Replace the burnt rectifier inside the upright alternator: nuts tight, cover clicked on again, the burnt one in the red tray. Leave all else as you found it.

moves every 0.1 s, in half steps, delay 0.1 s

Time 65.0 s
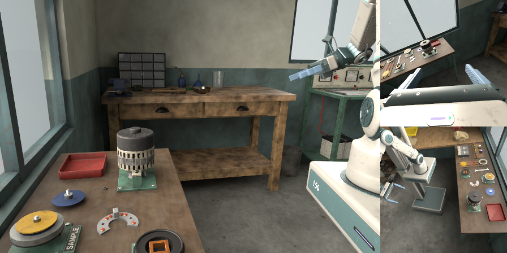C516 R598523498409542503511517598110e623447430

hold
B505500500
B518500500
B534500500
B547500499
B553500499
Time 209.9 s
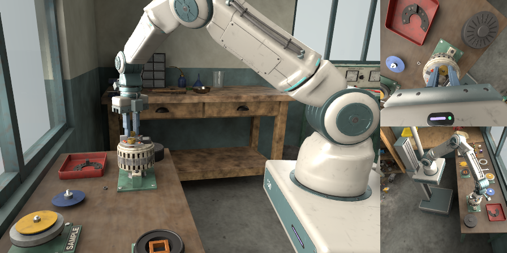C516 R454570463500600500573500568022e504474399

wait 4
R501496502
hold
hold
R500496500500486500511
R500496500500468500500
R500498500500430500500
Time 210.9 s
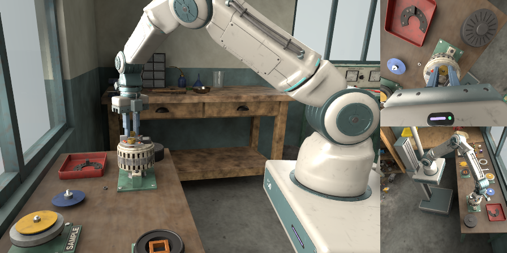C516 R454569463500600500571500570031e504474400

R500502500500396500500
R500500500501378502500
R502498499501376502500
R502500499501374502500
R500500500500374500500
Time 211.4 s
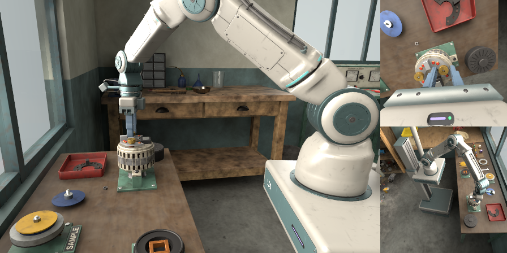C516 R454569463500600500481500598033e509469407

R500500500500374500500
R500498500501376502500
R501500502501376502500
R500500500500374500500
R500500500500374500500
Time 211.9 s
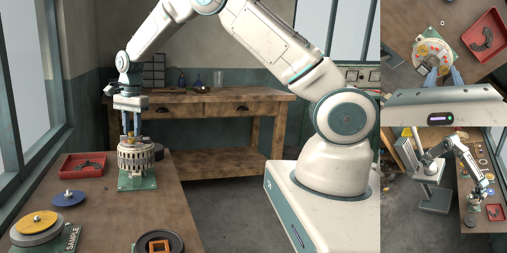C516 R454569463500600500407500536033e514467413

R500500500501374502500
R500500500501374502500
R500500500500374500500
R500500500502376499500
R500500500500376500500
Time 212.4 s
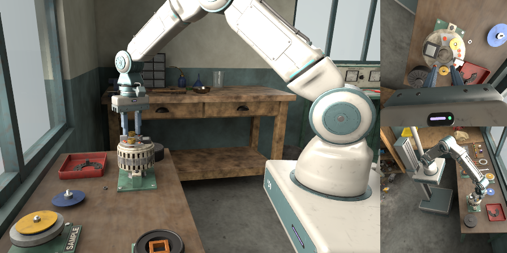C516 R454569463500600500427500431033e519466421

R502500499501374502500
R500500500501374502500e524504537
R500500500500374500500
R500500500500376500500
R500500500501376502500
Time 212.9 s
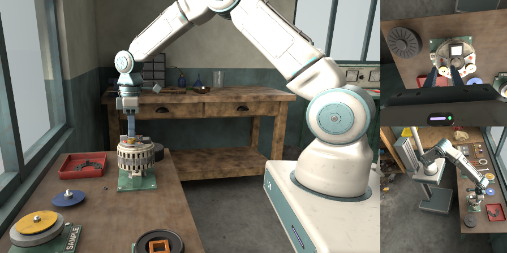C516 R454569462500600500530500405033e524467430

R502498499501374502500
R500500500502374499500
R500500500502374499500
R500500500500374500500
R503500501500376500500
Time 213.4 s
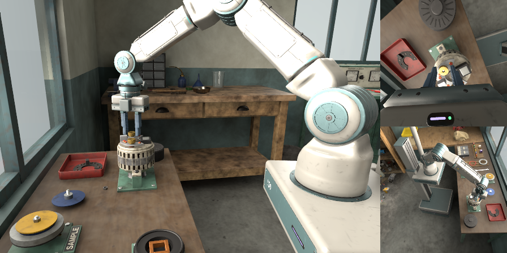C516 R454569462500600500599500486033e528469438

R500500500500376500500
R499500498500374500500
R500500500501374502500e521522539
R501502502500382500500
R501500502500424500500
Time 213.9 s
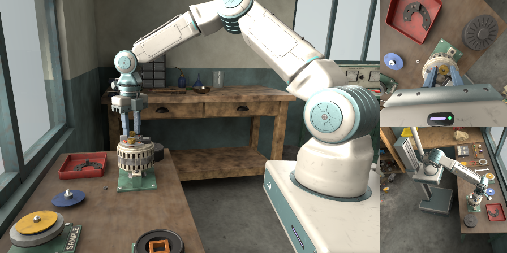C516 R454569462500600500547500589033e534475449

hold
hold
hold
hold
hold
hold
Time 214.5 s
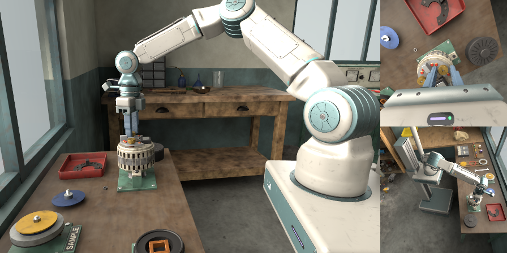C516 R454569462500600500526500597033e534476449

R499502498
hold
hold
hold
R501500502500510500467
R501500502498528501500
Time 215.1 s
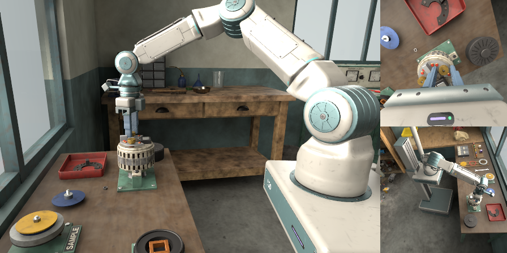C516 R454570462500600500526500597033e534476449

R500500500498566501500
R500500500500602500500
R500500500500622500500
R500500500500626500500
R501500502499626498500
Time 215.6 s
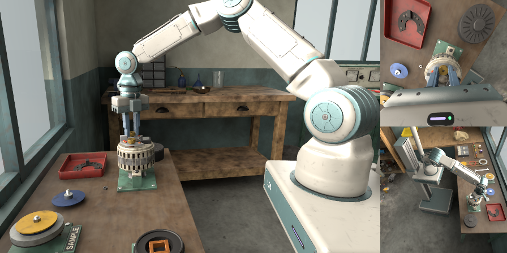C516 R454570462500600500591500542022e531471443

R501498502499626498500
R501498502499626498500
R501498502500626500500
R501498502500626500500
R503498501499626498500
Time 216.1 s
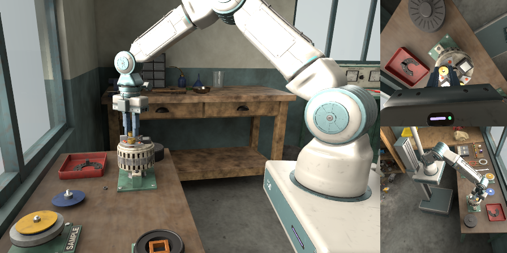C516 R454570462500600500584500445022e527469436

R503498501499626498500
R503498501499626498500
R503498501499624498500
R503498501497624499500
R503498501497626499500
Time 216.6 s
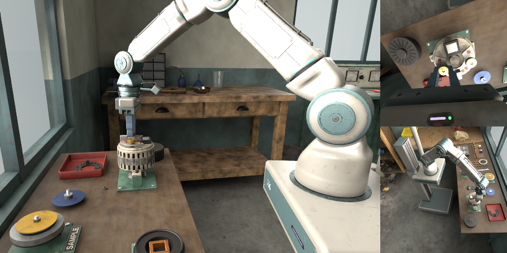C516 R454570463499600500487500401022e522467427

R503498501497626499500
R503498501497626499500
R503498501497626499500
R502498499497626499500
R502498499497626499500e485504477
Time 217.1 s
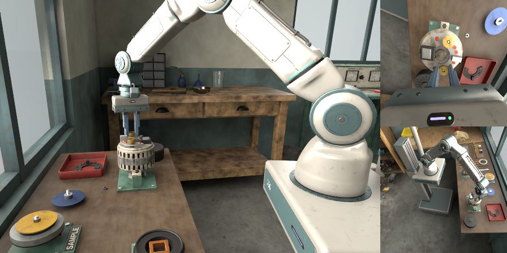C516 R454570463500600500405500469022e517467418

R502498499497626499500
R502498499497624499500
R502498499499624498500
R502498499499626498500
R500498500499626498500
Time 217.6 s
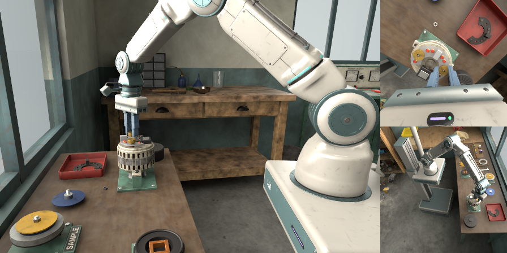C516 R454570463499600500439500579022e511469410

R500498500499626498500
R500498500497626499500
R500498500497626499500
R500498500497624499500
R500498500499616498500
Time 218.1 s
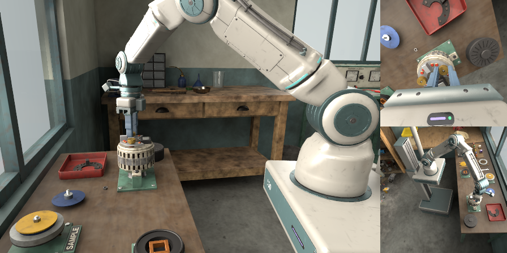C516 R454570463499600500545500589022e506473401

R500498500499576498500
hold
hold
hold
R501498502500494500511
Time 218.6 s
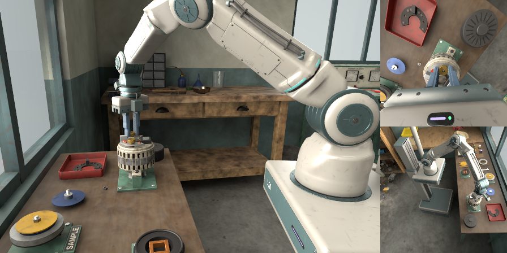C516 R454570463500600500572500569022e504474399

R501498502500482500500
R500498500500444500500
R499500498500404500500
R500500500500384500500
R501500502500380500500
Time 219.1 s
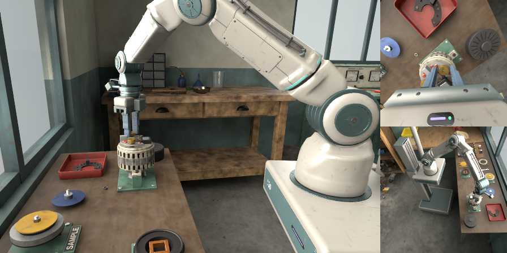C516 R454569463500600500521500598033e507472403

R500500500500378500500
R500500500501378502500
R502500499501380502500
R502500499500380500500
R500498500500380500500
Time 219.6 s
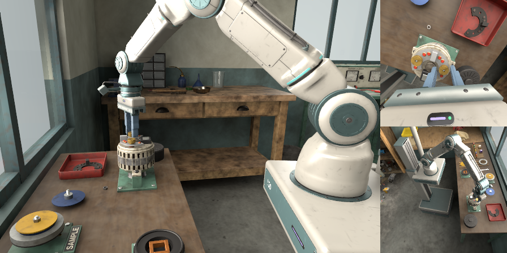C516 R454569463500600500431500573033e511469409

R500500500501378502500
R500500500501378502500
R500500500500380500500
R500500500500380500500
R500500500500380500500
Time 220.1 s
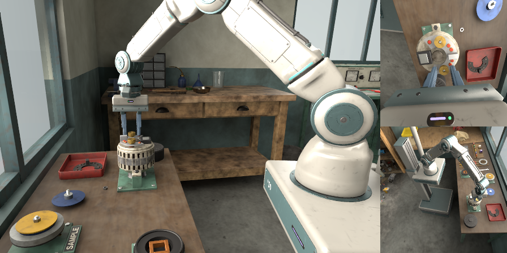C516 R454570463500600500404500474033e516467417

R500500500501378502500
R500500500501378502500
R500500500500380500500e521500536
R500498500500380500500
R500500500500380500500
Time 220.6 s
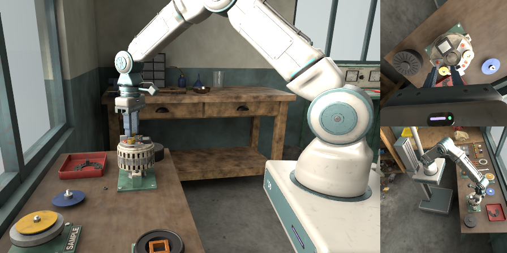C516 R454569463500600500478500402033e521466425

R502500499501380502500
R500500500501380502500
R501500502501378502500
R500500500502378499500
R500500500502380499500
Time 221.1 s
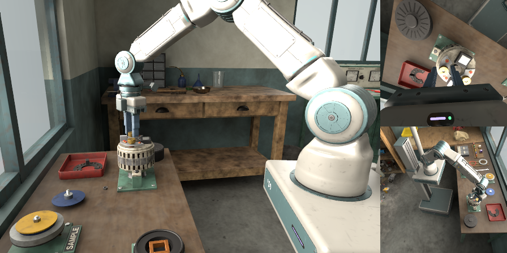C516 R454570463500600500576500435033e526468433

R500500500500380500500
R500500500500380500500
R500500500501380502500
R501500497501378502500
R502500499500378500500e520520537
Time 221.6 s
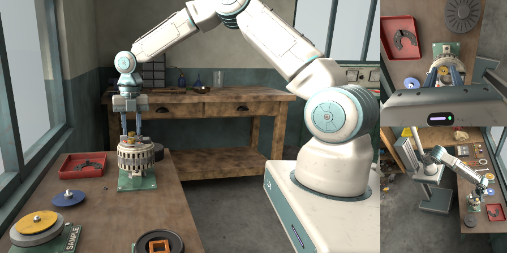C516 R454570462500600500593500536033e530470441

R500500500500388500500
R499500503500428500500
R500500500500470500500
hold
hold
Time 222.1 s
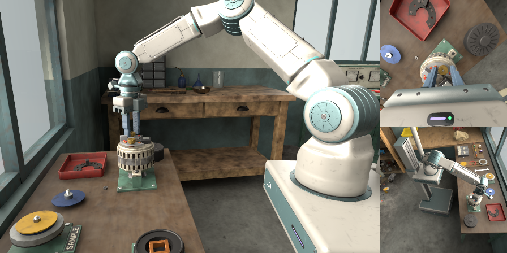C516 R454570462500600500552500585033e533474447

R500500500500508500467
R499500498500520500500
R499500498500556500500
R500500500500594500500
R500500500500616500500
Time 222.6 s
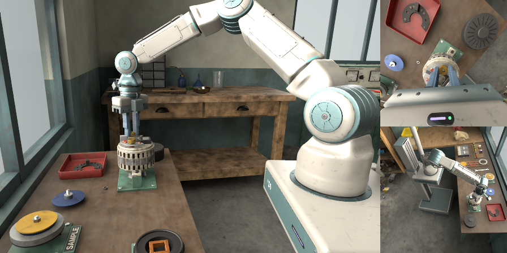C516 R454570462500600500573500568022e532473446

R500500500498620501500
R500500500498622501500
R501500502500620500500
R501500502500620500500
R501500502499620498500
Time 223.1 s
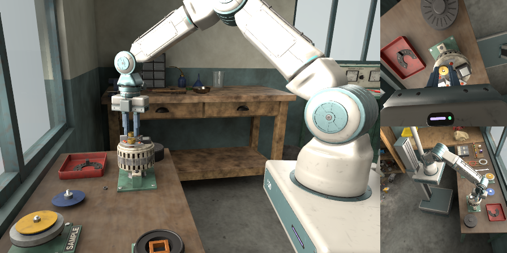C516 R454570462500600500591500459022e527468436

R501500502499620498500
R501500502499620498500
R503500501499620498500
R503498501499620498500
R503498501499620498500
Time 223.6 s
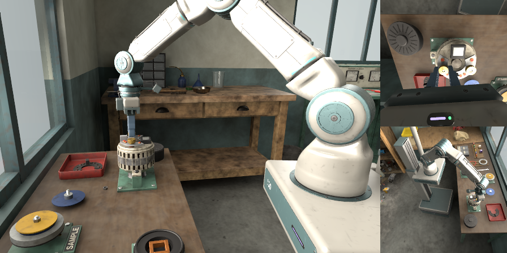C516 R454570463499600500518500402022e523467429

R502498499497620499500
R502498499497620499500
R502498499497620499500
R502498499497622499500e486502478
R502498499497620499500
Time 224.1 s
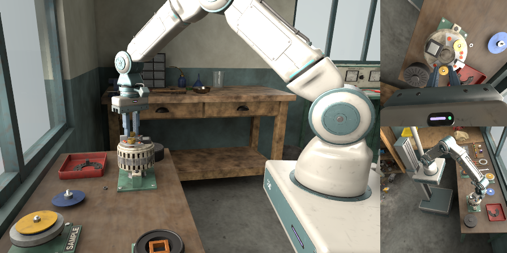C516 R454570463500600500422500438022e518466421

R502498499497620499500
R502498499497620499500
R502498499497620499500
R500498500499620498500
R500498500499620498500
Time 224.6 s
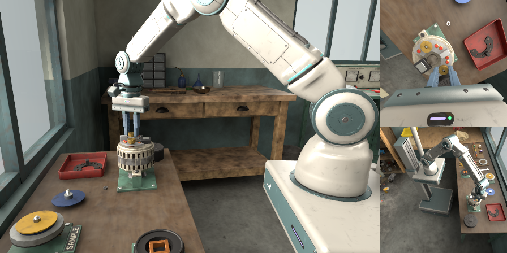C516 R454570463500600500408500539022e514467414

R500498500499618498500
R500498500499606498500
R500498500500590500500
R500498500500572500500
R500498500500558500500
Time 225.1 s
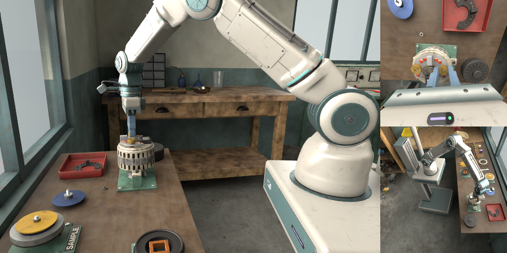C516 R454570463500600500480500598022e509470406

R500500500499542498500
R500500500500528500500
R500500500500516500500
hold
hold
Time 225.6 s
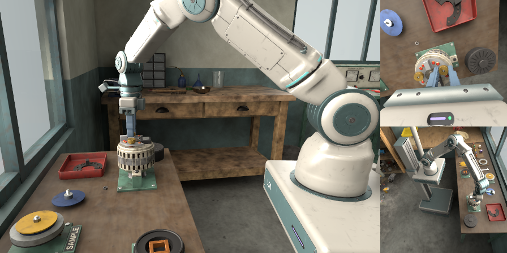C516 R454569463500600500502500600023e508471405

R500500500500500500510
hold
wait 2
R500496500
R500480500
R502462503501500504500
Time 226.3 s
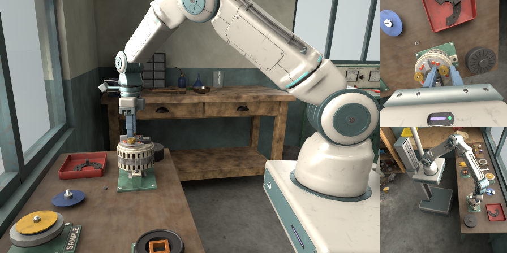C516 R454569463500600500502500600033e508471405

R509462521500502514500
R518472541501502523500
R525484567502502535500
R531492583501502545500
R536504594500502550500
